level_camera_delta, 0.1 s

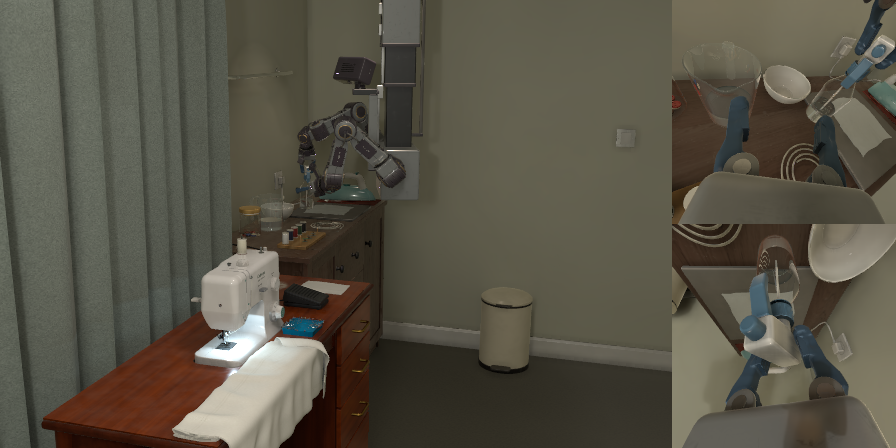R -127 542 3453, 0 91 42, -100 0 0, 22. L -126 596 3283, -66 28 70, 72 -4 69, 72. Base. Camera 776, 0 22 97, 100 0 0

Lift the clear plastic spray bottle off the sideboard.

R500484508500454500478 L481469432491486489500 B500500500
